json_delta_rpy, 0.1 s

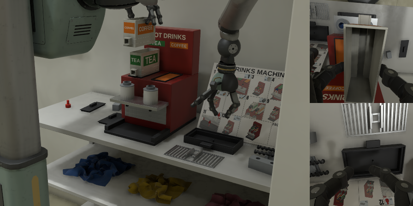R 524 -320 148, -2 3 -100, -6 100 3, 25, tips 0 -22 145, 23 103 129, 0 21 146, -23 103 129. L 526 49 446, 0 1 -100, -7 100 1, 50, tips 0 35 145, 23 -78 145, 0 -32 146, -23 -78 145. Base. Camera -630 -861 576, 77 56 -30, 59 -81 2

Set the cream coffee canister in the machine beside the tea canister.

{"right": {"position": {"x": -0.1, "y": -0.4, "z": -0.1}}, "left": {"position": {"x": 12.9, "y": -18.5, "z": -13.1}, "rotation": {"roll": -0.1, "pitch": 0.2, "yaw": 0.3}, "grip": 0.28}}
